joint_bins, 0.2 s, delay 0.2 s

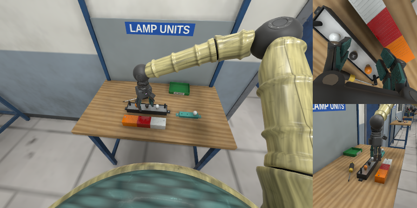R joints 111 13 65 107 -75 -66 53, 620 129 106, 0 0 -100, -55 84 0, 70. Torso joints 668. Camera 129 8 656, 68 7 -73, 10 -99 0

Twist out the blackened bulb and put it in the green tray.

130 126 124 120 134 129 168 158 127
